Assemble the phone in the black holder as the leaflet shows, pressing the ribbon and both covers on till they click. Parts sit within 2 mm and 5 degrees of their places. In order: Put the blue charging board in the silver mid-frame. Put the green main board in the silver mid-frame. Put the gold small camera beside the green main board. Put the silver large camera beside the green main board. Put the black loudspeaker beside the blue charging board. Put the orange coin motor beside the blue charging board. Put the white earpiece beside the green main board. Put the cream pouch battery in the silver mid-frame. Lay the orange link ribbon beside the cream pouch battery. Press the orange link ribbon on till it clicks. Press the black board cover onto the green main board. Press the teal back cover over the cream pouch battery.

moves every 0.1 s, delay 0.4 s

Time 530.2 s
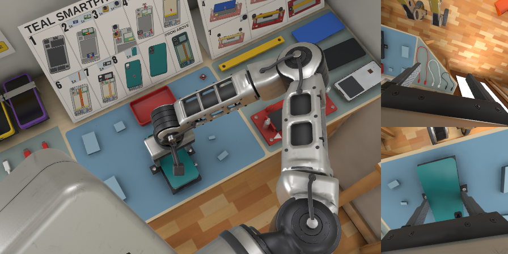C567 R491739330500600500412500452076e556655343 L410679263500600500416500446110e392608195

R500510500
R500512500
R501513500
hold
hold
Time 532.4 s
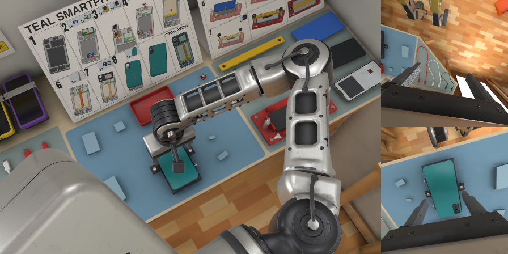C567 R491730329500600500412500452082e558652343 L410679263500600500416500446110e392608195

R501489497
R500495499
hold
hold
hold
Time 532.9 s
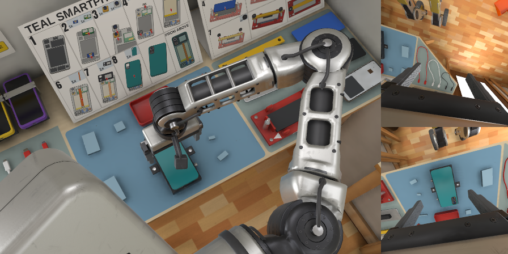C567 R493713326500600500412500452110e562643342 L410679263500600500416500446110e392608195

hold
hold
hold
hold
hold
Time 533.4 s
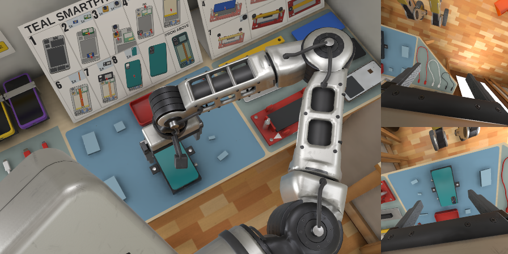C567 R493712326500600500412500452110e562643342 L410679263500600500416500446110e392608195

hold
hold
hold
hold
hold
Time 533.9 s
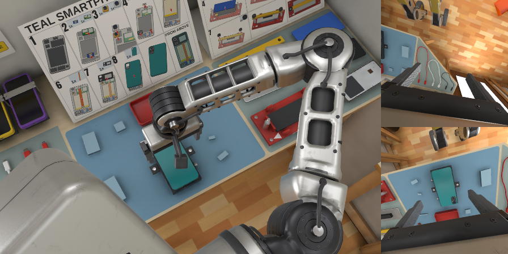C567 R493712326500600500412500452110e562643342 L410679263500600500416500446110e392608195

done
